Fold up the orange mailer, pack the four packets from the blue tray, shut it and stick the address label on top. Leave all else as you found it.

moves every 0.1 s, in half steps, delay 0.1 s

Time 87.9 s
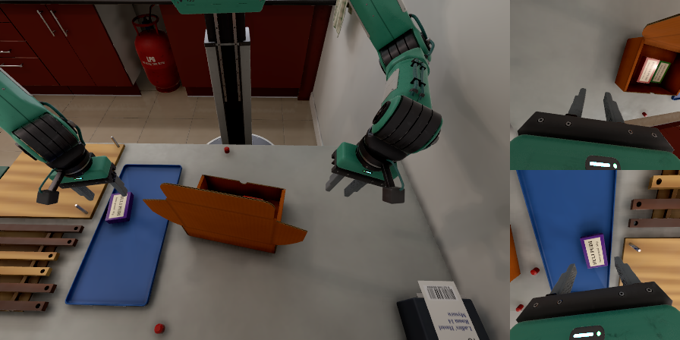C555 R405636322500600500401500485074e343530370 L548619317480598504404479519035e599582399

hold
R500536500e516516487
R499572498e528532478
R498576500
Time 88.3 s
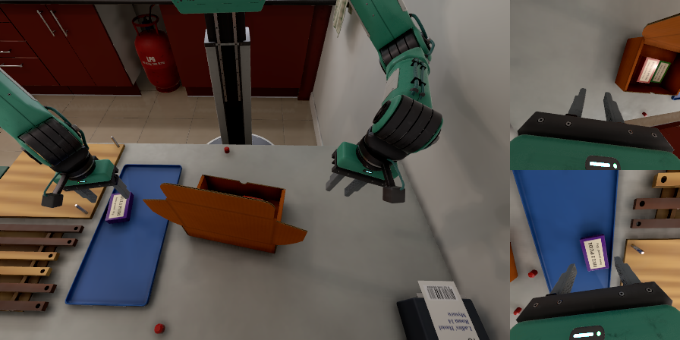C555 R405641321500600500401500485074e345531369 L548619317480598504404479519035e599582399

R498558500
R500530502
hold
hold
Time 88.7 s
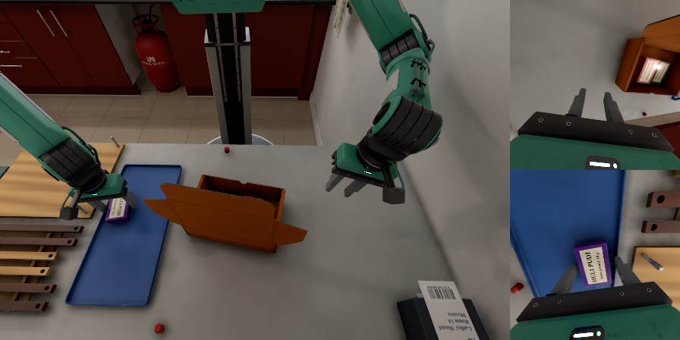C555 R405652321500600500401500485074e349537366 L548619317480598504404479519035e599582399

hold
R502498500500500500478
hold
hold
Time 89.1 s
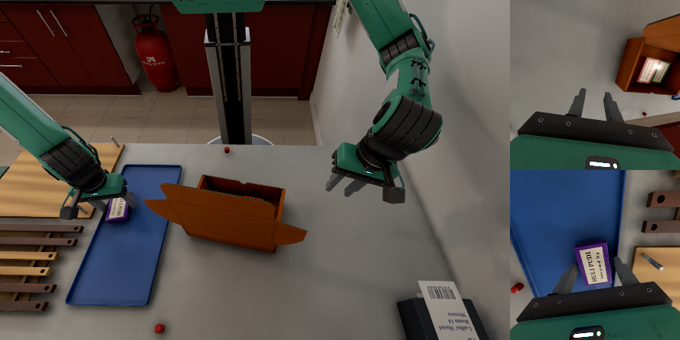C555 R405652321500600500401500485060e349537366 L548619317480598504404479519035e599582399

hold
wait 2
R500490502
R501444502
R505398503500502500500
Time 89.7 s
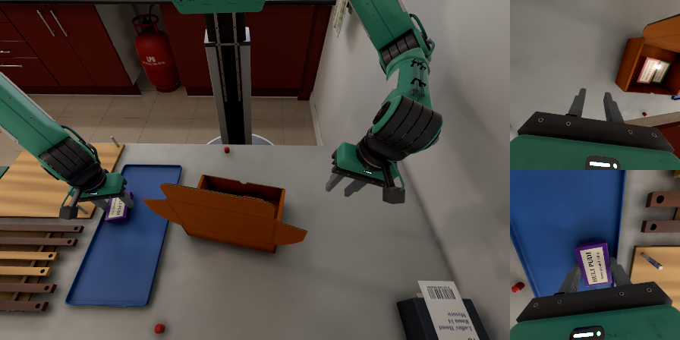C555 R405650321500600500401500485055e349537367 L548619317480598504404479519035e599582399

R526394513500508500500
R554418524500518500500
R586452534502528500500e530488471
R609478540502534500500e553502454
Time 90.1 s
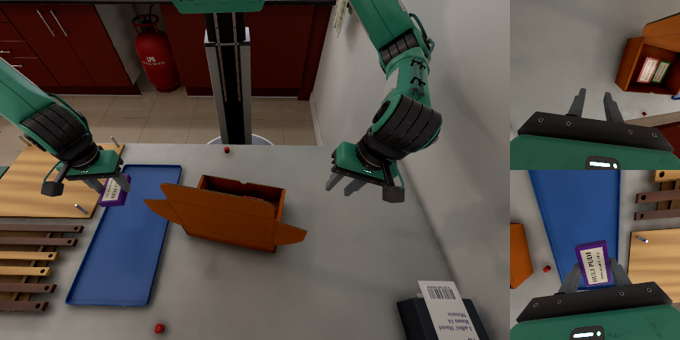C555 R413631324500600500400500494055e345528369 L548619317480598504404479519035e599582399

R621490537500534500500e572514444
R623494527500530500500e583516441
R624494509500520500500
R624496491500512500500
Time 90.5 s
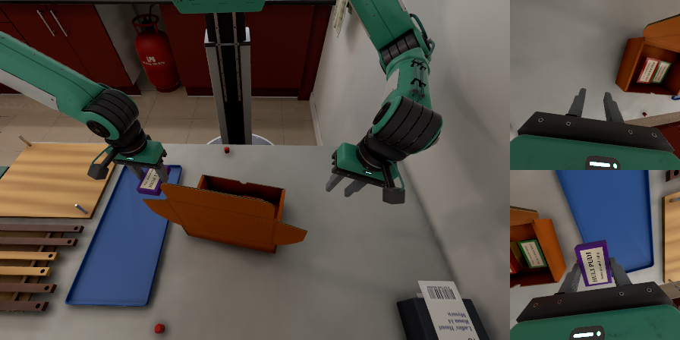C555 R439629331500600500402500517055e358529358 L548619317480598504404479519035e599581399

R622498474500506500500
R623498463
R617502462
R608514466
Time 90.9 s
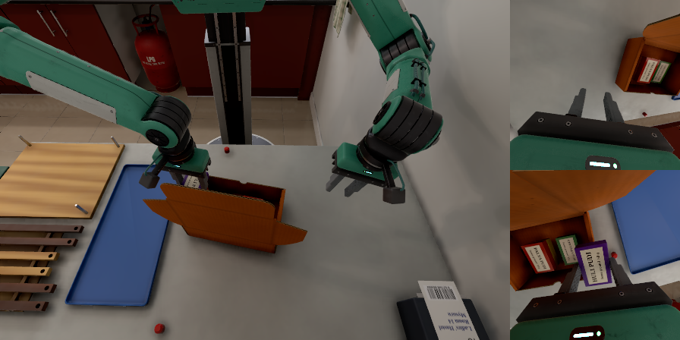C555 R465629324500600501402500521055e381534347 L548619317480598504404479519035e599582399

R572550477
R534582490
R507580498
R496554501
